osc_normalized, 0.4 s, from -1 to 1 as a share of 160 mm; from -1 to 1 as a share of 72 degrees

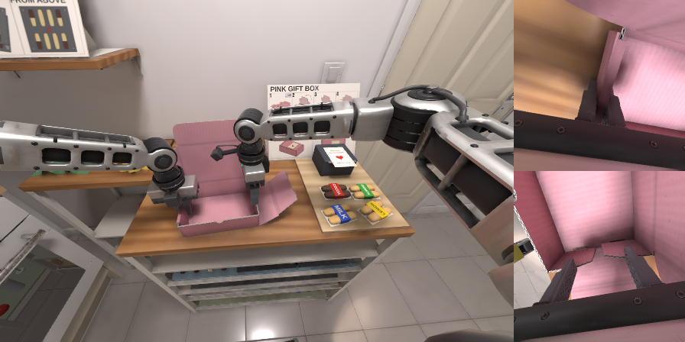R 457 -59 80, 0 0 -100, 100 3 0, 68. L 454 144 33, 1 0 -100, -1 -100 0, 9. Base. Head -10 42. Camera 120 -14 464, 73 -13 -67, -17 -98 0

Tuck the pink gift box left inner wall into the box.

[0.000, 0.000, 0.000, 0.000, 0.000, 0.000, -0.23, -0.003, -0.003, -0.047, -0.003, 0.000, 0.000, 0.42, 0.000, 0.000, 0.000, 0.000, 0.000]
